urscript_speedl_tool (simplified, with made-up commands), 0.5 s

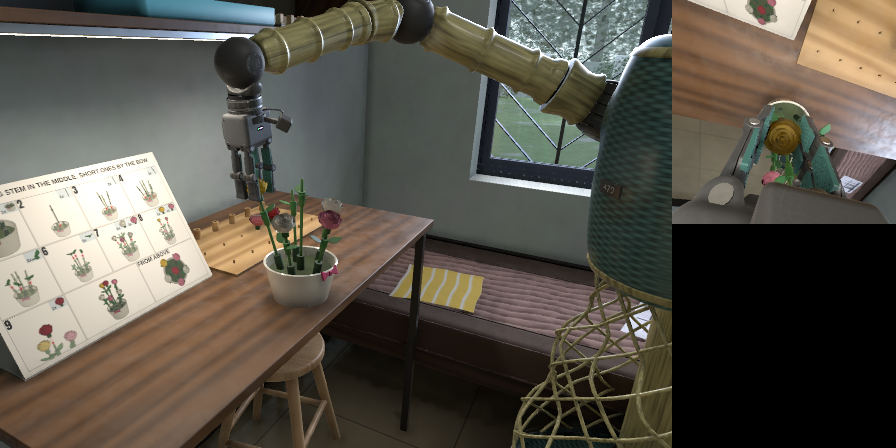R -151 262 924, 7 99 10, 46 -12 88, 36. Camera 493, 1 34 94, 100 -2 0

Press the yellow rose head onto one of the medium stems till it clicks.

speedl(in_tool([-0.006, -0.001, 0.026, 0.00, 0.00, 0.00]), a=5)
rq_move(194)
